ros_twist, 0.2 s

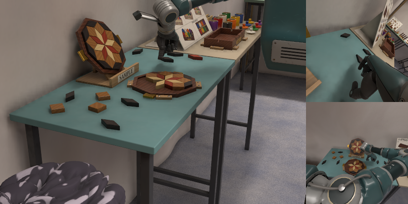R 530 -320 37, 4 5 -100, 24 -97 -4, 24, tips 17 20 106, 16 74 108, 7 43 74, -10 40 65, -22 39 60. Base. Camera -24 1041 479, 37 -85 -39, -92 -40 1

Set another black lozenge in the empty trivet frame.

twist: {linear: {x: 0.031, y: -0.193, z: -0.027}, angular: {x: -0.11, y: 0.10, z: -0.16}}
gripper: {position: 0.024}
thumb: {thumb_x: 0.000, thumb_y: 0.000, thumb_z: 0.000}
index: {index_x: 0.000, index_y: 0.000, index_z: 0.000}
middle: {middle_x: 0.000, middle_y: 0.000, middle_z: 0.000}
ring: {ring_x: 0.000, ring_y: 0.000, ring_z: 0.000}
little: {little_x: 0.000, little_y: 0.000, little_z: 0.000}
cmd_vel: {linear: {x: 0.000, y: 0.000}, angular: {z: 0.00}}
